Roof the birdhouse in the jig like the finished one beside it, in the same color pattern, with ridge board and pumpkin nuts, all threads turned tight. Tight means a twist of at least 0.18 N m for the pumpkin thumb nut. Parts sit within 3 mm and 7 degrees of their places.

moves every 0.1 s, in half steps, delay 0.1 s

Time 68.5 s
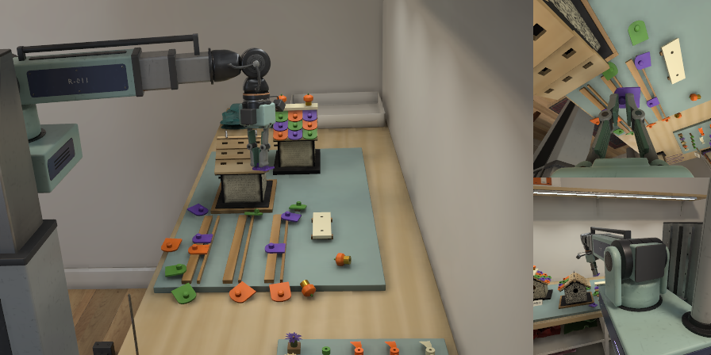C520 R486630647499598482582491443011e463576652

R463420629475570485500
R461440635475572483500
R459460642475572481500
R455486644475570477500
R453508644475568475500
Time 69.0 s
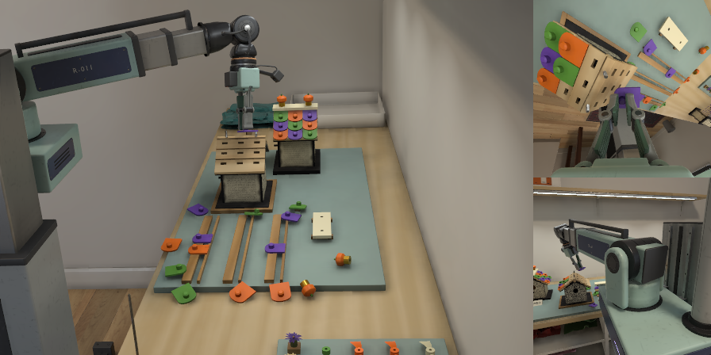C520 R478616674497594466543471415011e457565681

R453530634475564475500
R454544620477558477500
R459556588483548479500
R464558557487536482500
R477552525
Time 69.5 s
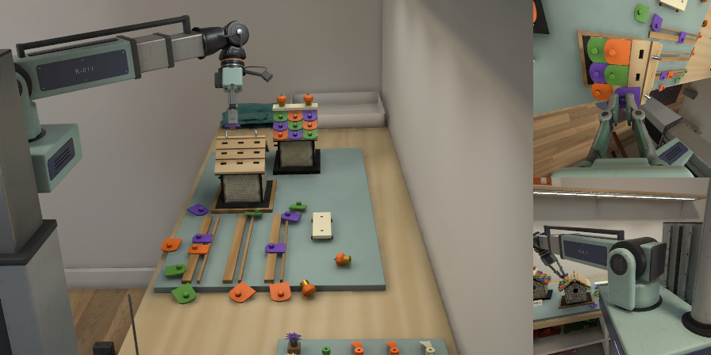C520 R469623698496588453501453412011e451572710

R488538504
R496524496
R498512496500502500500
hold
hold
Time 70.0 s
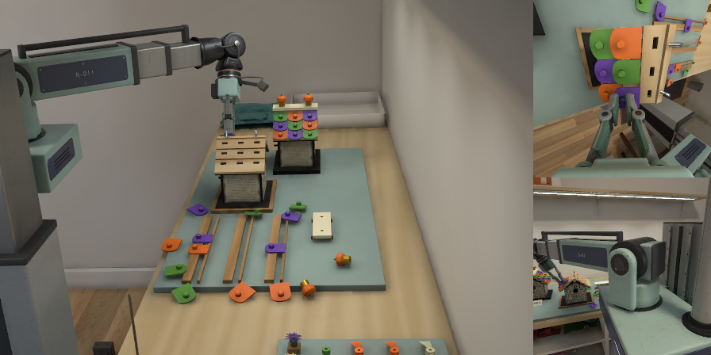C520 R467629699496587451494451413011e449579713

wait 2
R500502498
R500504496
R500508494
R500510494
R500510494
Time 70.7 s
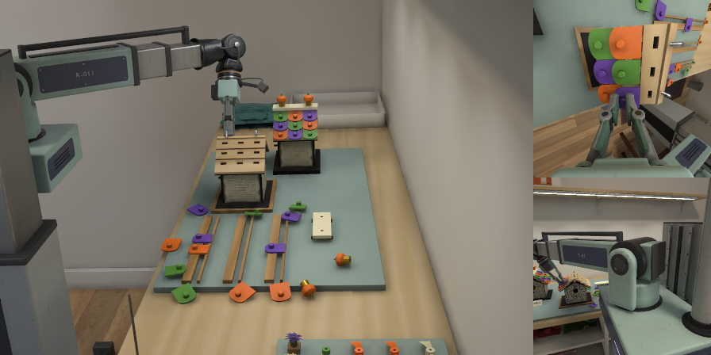C520 R467630699496587451493451413011e449580713

R500510494
R500510494
R500510496
hold
hold
